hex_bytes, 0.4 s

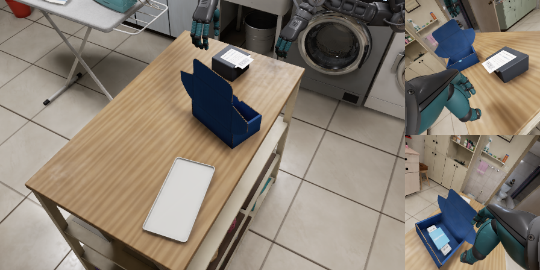R 17 706 1024, 10 99 -8, -47 -2 -88, 71, tips 15 3 124, 21 89 126, 4 90 125, -12 90 122. L 308 885 1202, -6 100 5, 65 0 76, 36, tips 15 -21 124, 21 -72 125, 4 -72 125, -13 -73 122. Base. Camera 1837, -1 76 65, 100 1 0

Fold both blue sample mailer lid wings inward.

6E28998AC79F9B18E89AB7FF89C80180077480180076E80180077380063339F6E97D09DF867A02800800800800800800800800800800800800800800800
